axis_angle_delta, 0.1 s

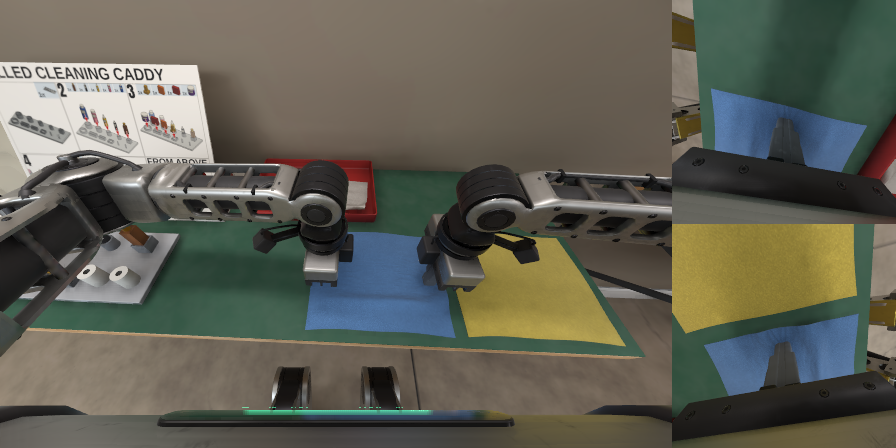R 297 -175 13, -1 1 -100, -100 5 1, 0. L 305 19 13, -1 1 -100, 100 -6 -1, 0. Base. Head 0 52. Camera 114 0 411, 62 0 -79, 0 -100 0

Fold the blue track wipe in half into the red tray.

right position: 0.9 -0.1 -0.1; rotation: -0.34 -0.69 -0.64 0.2
left position: 0.6 0.0 -0.2; rotation: -0.18 -0.09 0.98 0.1
base: 0.0 0.0 0.0
